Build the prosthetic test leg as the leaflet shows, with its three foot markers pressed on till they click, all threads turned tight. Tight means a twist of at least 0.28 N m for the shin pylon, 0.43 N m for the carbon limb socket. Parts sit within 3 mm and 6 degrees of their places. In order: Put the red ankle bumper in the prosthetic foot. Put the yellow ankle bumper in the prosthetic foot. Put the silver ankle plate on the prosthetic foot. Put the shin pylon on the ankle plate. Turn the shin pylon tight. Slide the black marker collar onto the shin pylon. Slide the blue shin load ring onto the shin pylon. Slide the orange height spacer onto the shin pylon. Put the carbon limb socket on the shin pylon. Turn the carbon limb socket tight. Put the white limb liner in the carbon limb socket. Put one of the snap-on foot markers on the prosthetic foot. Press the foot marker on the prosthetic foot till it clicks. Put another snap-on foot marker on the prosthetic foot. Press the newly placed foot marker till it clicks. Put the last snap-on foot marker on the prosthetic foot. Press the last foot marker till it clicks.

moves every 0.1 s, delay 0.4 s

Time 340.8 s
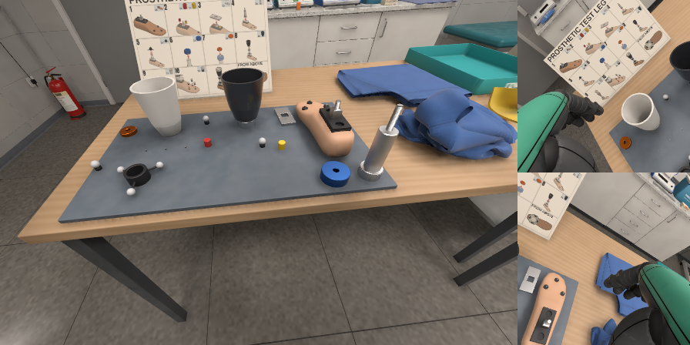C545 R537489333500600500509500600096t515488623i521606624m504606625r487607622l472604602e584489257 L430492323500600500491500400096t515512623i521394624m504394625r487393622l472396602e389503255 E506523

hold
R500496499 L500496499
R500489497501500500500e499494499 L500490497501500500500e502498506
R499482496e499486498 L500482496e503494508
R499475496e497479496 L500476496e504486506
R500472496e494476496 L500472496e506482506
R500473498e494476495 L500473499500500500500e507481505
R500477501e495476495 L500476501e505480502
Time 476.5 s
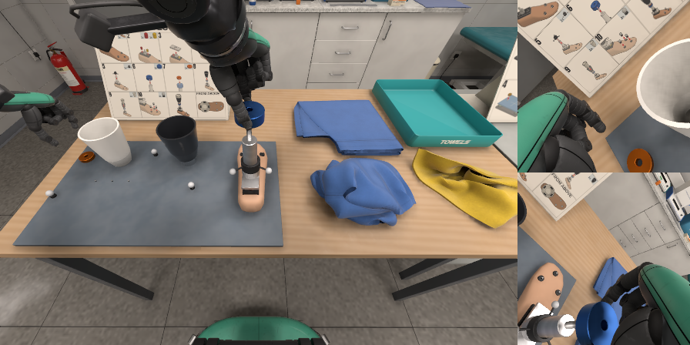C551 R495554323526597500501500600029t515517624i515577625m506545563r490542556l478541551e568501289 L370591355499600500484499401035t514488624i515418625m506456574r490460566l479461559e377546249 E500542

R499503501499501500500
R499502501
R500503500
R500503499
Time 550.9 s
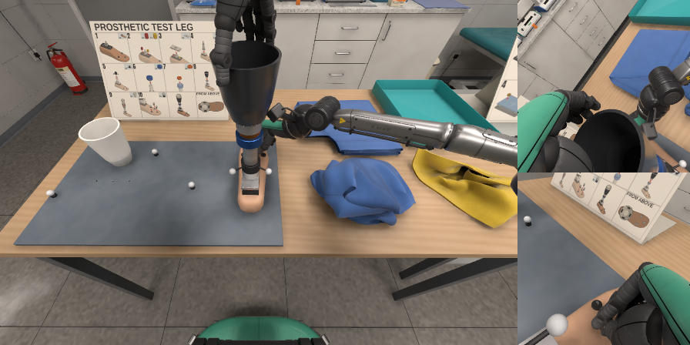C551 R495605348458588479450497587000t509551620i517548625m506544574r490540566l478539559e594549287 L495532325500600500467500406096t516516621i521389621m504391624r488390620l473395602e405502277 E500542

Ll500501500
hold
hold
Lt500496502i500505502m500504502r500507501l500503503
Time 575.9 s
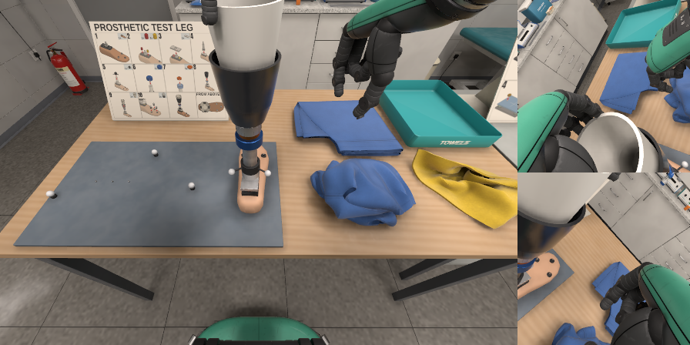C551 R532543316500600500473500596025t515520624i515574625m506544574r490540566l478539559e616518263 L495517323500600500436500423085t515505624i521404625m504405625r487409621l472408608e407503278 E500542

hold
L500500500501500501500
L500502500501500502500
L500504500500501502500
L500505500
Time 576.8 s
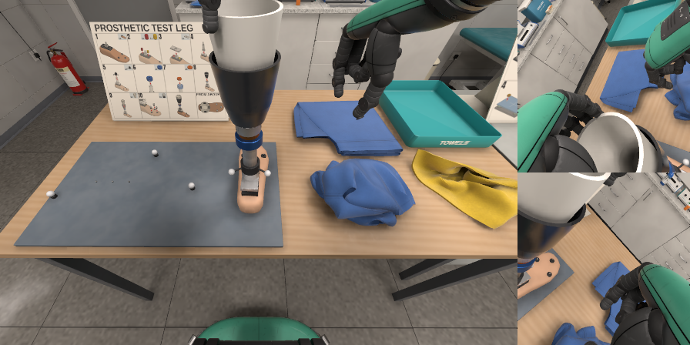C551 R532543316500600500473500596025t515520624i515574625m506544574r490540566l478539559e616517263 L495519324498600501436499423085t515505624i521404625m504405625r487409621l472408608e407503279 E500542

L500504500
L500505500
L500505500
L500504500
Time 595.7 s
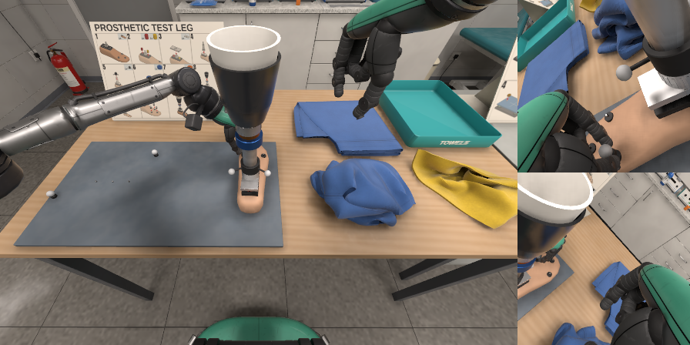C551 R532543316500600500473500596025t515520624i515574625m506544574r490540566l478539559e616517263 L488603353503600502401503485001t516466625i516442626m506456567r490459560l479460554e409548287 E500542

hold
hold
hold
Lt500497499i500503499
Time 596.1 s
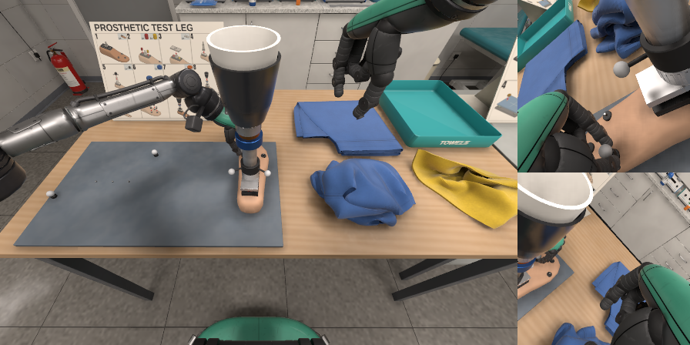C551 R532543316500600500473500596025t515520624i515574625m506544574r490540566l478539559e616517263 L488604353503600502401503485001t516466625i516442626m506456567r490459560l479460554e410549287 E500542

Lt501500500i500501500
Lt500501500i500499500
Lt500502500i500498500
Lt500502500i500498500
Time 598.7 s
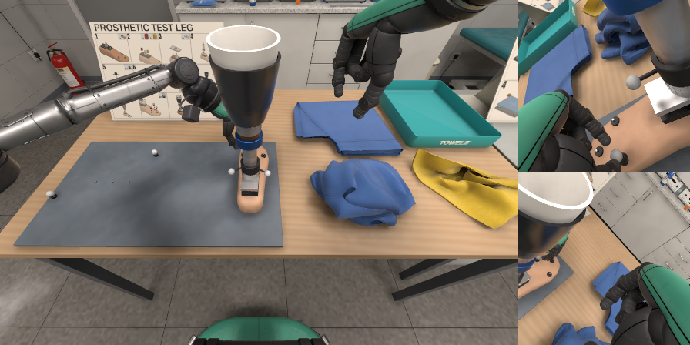C551 R532543316500600500473500596025t515520624i515574625m506544574r490540566l478539559e616517263 L488599353503600502401503485006t515469624i515439625m506457574r490460566l479461559e409547288 E500542

Lt500496500i500505500
Lt500496500
Lt500496500
L500501500t500496500
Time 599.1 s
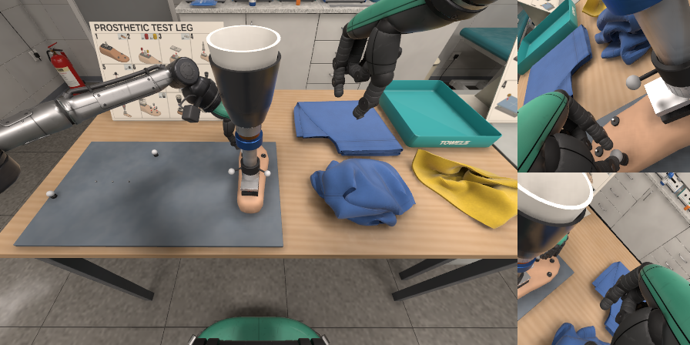C551 R532543316500600500473500596025t515520624i515574625m506544574r490540566l478539559e616517263 L488599353503600502401503485001t515466624i516444626m506457574r490460566l479461559e409547288 E500542

L500504500t500496500
L500506500500501500500t500498499i501504499
L500506500t500496498i501506498m500500499r500500498l500500499
L499507500t501490496i502512496m500500497r500500497l500500497
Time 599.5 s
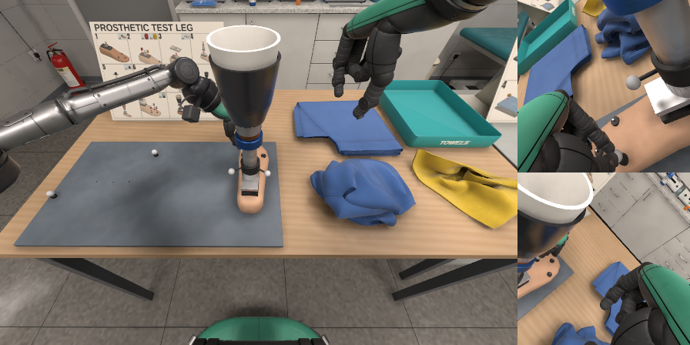C551 R532543316500600500473500596025t515520624i515574625m506544574r490540566l478539559e616517263 L488599353503600502401503485000t515462624i517448626m506457574r490460566l479461559e409547288 E500542

L499509500t502483494i503517493r500500497
L499510500t502482493i503518492m500500497r500500497l501500497
L499510500499500501500m500500497r500500497
Lm500500497r500500497l501499498
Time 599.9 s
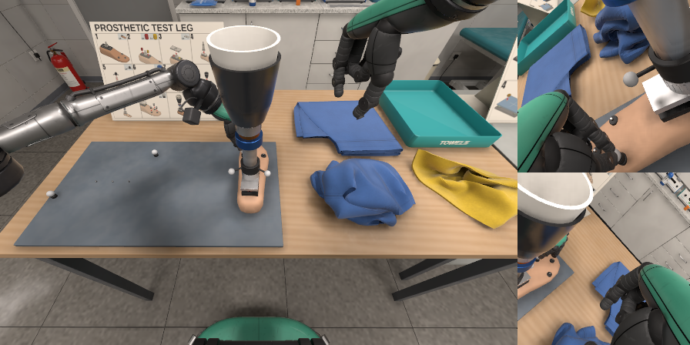C551 R532543316500600500473500596025t515520624i515574625m506544574r490540566l478539559e616517263 L488600353503600502401503486000t515461624i517449626m506457574r490460566l479461559e410548288 E500542

Lt502484494m500500497r500500497l500500498
Lt501489496i501512495m500500497l500500498
L498503499t500493498i500508497m500499498r500499498l500499499
L498493499
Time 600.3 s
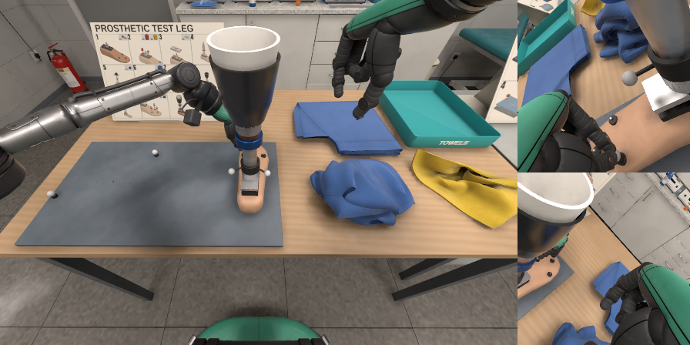C551 R532543316500600500473500596025t515520624i515574625m506544574r490540566l478539559e616518263 L488601353503600502401503486000t515460624i518450625m506456570r490460562l479460555e410549288 E500542

L491486501t500494498i500506498m500500501r500499501l500500501e494490498
L478484503t500502500i499497500m500501504r500500502l500500502
L464490503500499500500t500511500i498487500m500501507r499499504l500500503
L454499505500499501500t500513500m500500506r500500504l500501503
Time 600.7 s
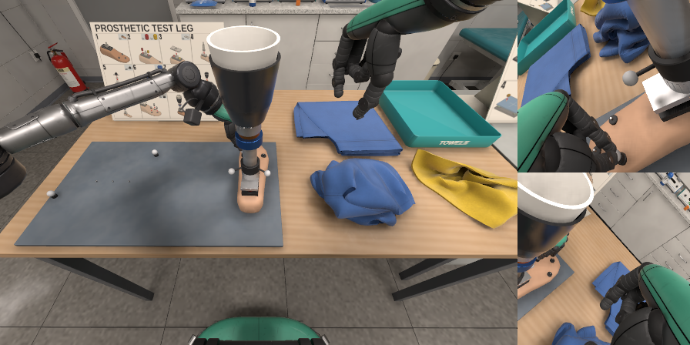C551 R532543316500600500473500596025t515520624i515574625m506544574r490540566l478539559e616518263 L488601353503600502401503486000t515460624i518450625m506456566r490460559l479460553e410548288 E500542

L449505506499499501500i498486499m500500504l500501503
L447507506i499492500m500500502r500500502e483500487
L447507506499499501500r500500502l500500502e485499488
L448506506e488499490
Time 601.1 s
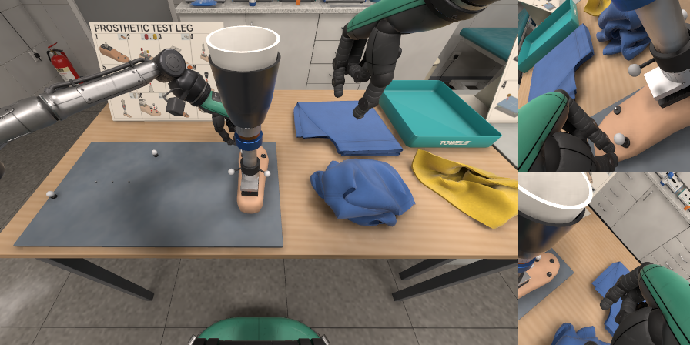C551 R532543316500600500473500596025t515520624i515574625m506544574r490540566l478539559e616517263 L479596354502600502401502486000t515463624i516447626m506457570r490459561l478459555e405546285 E500542

L448506505i500499500r500501501
L447506506500499501500r500501501l501501501
L449506506
L452506506499499501500
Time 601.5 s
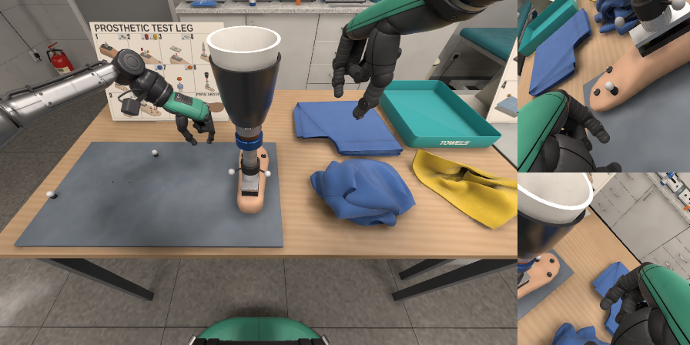C551 R532544316500600500473500596025t515520624i515574625m506544574r490540566l478539559e616518263 L457598356501600501401501484013t515473624i515434626m506457574r490459565l478460558e398546280 E500542

L459505505
L470504503500500501500
L482502502
hold
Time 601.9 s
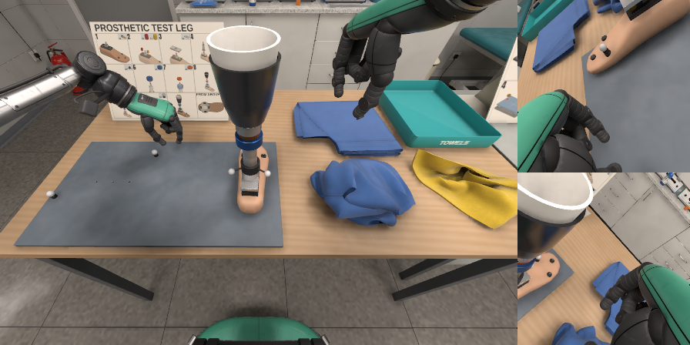C551 R532543316500600500473500596025t515520624i515574625m506544574r490540566l478539559e616517263 L434601358501600501401501483014t515474624i515433626m506457574r490460566l479461560e394547276 E500542

L499500500500500501500
hold
hold
L501506500
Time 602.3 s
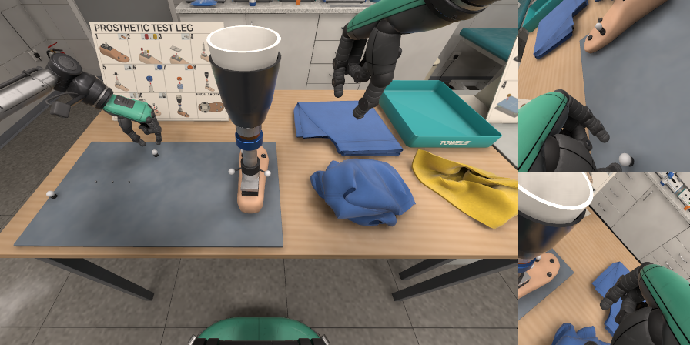C551 R532543316500600500473500596025t515520624i515574625m506544574r490540566l478539559e616517263 L421603360500600500401500483014t515474624i515433626m506457574r490460566l479461560e395548277 E500542

L501513499e501501501
L501517499
L500517499
L500516499
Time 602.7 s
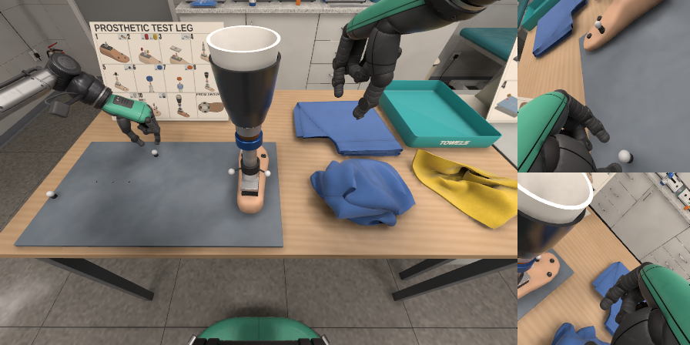C551 R532543316500600500473500596025t515520624i515574625m506544574r490540566l478539559e616517263 L420603360499600500401499483014t515474624i515433626m506457574r490460566l479461560e395547277 E500542

L500513500
hold
L500502499
hold
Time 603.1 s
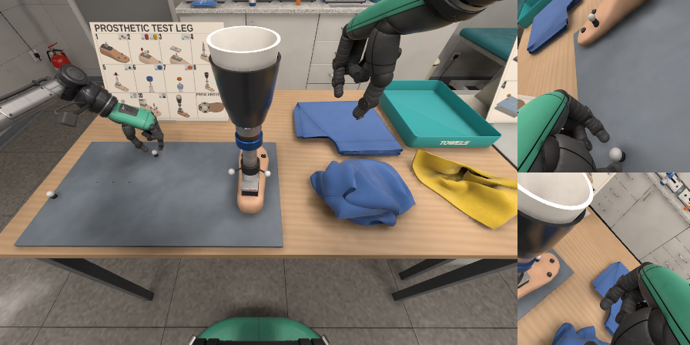C551 R532544316500600500473500596025t515520624i515574625m506544574r490540566l478539559e616518263 L421609359499600500401499483014t515474624i515433626m506457574r490460566l479461560e396549277 E500542

L500500500t500496500i500505500
hold
Lt500496500i500506500
Lt500496500i500506500
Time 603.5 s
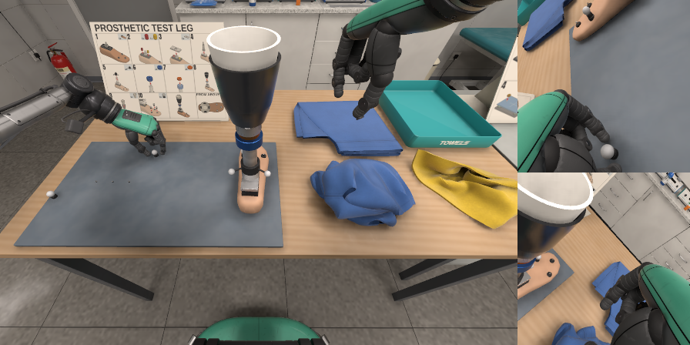C551 R532544316500600500473500596025t515520624i515574625m506544574r490540566l478539559e616517263 L421613359499600500401499483014t515474624i515433626m506457574r490460566l479461560e396551277 E500542

Li501506500
Lt500496500i501506500
Lt500499500i500503499
Lt501495498i501506497m500500498r500500498l500499499
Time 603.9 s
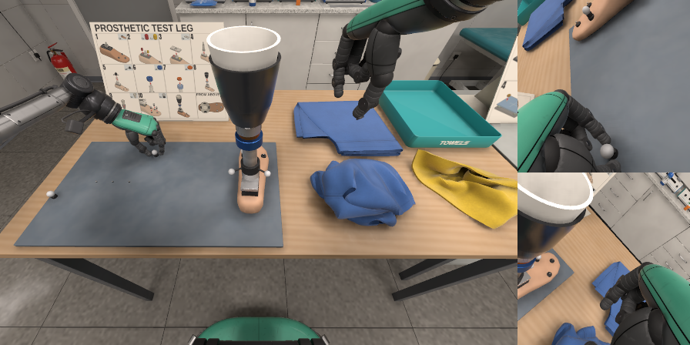C551 R532544316500600500473500596025t515520624i515574625m506544574r490540566l478539559e616517263 L421613359499600500401499483008t515470624i515438626m506457574r490460566l479461560e397551278 E500542

Lt501492498i501508497m500500497r500500497l501500497
Lt501492498i501507498m500500497r500500497l501500497
Lt501492498i501507498m500500497r500500497l501500497
Lm500500497r500500497l500500497
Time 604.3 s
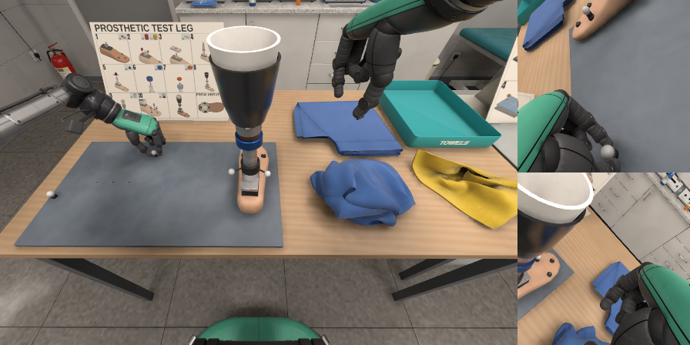C551 R532544316500600500473500596025t515520624i515574625m506544574r490540566l478539559e616518263 L421613359499600500401499483004t515468625i516442626m506457574r490460566l479461560e397551278 E500542

Lm500500497r500500497
Lm500500497r500500497l500500498
hold
L500497499m500500497r500499498l500499498
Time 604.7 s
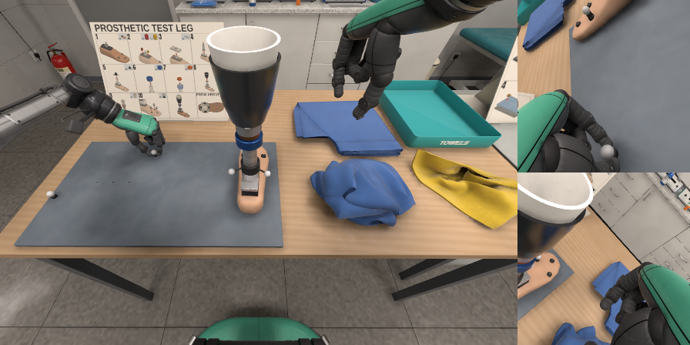C551 R532544316500600500473500596025t515520624i515574625m506544574r490540566l478539559e616517263 L421613359499600500401499483002t515467624i516443625m507456571r490460563l479461557e397551278 E500542

L500493499
L501488500
L501483500m500499498r499499499l500499499
L510482500
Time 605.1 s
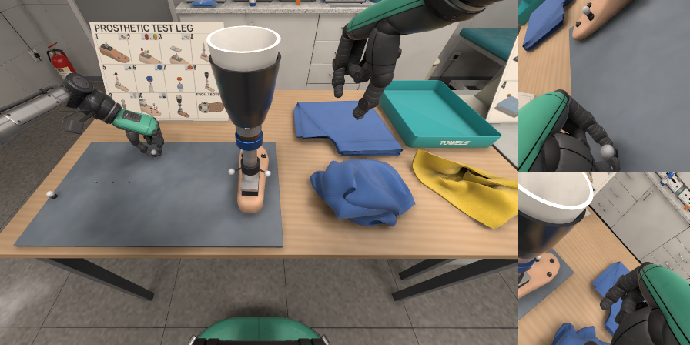C551 R532544316500600500473500596025t515520624i515574625m506544574r490540566l478539559e616517263 L421613359499600500401499483002t515467624i516443625m507456567r491460559l479461554e397551277 E500542

L527485501
L541489501r500498499
L549492501e506496507
L551493501e509495509
